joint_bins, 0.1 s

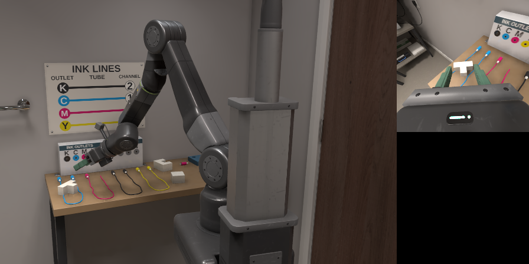R joints -30 43 95 122 24 42, 514 393 117, 49 68 -54, 81 -58 0, 53. Torso joints 470. Base. Camera -938 379 569, 93 -28 -23, -28 -96 2

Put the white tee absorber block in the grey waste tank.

127 134 123 133 128 123 123 128 128 128 128
